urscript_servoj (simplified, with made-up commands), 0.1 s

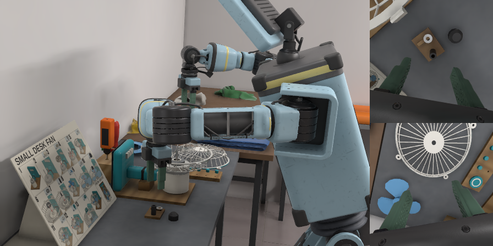R joints 122 72 -95 95 -86 95 -14, 470 -469 231, 0 0 -100, -59 80 0, 64. L joints 112 30 -101 106 88 -79 -64, 455 110 117, 0 0 -100, -65 76 0, 64. Torso joints 451. Base. Camera 86 1653 734, 18 -95 -26, -98 -19 5
right: servoj([2.1304, 1.2628, -1.6554, 1.6580, -1.5032, 1.6599, -0.2409])
right: rq_move(107)
left: servoj([1.9489, 0.5301, -1.7681, 1.8439, 1.5272, -1.3832, -1.1119])
left: rq_move(107)
set_torso([0.451])
set_base([0.000, 0.000, 0.0000])

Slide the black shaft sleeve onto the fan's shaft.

right: servoj([2.1299, 1.2630, -1.6559, 1.6574, -1.5034, 1.6597, -0.2418])
left: servoj([1.9235, 0.5445, -1.7805, 1.8407, 1.4975, -1.3633, -1.0625])
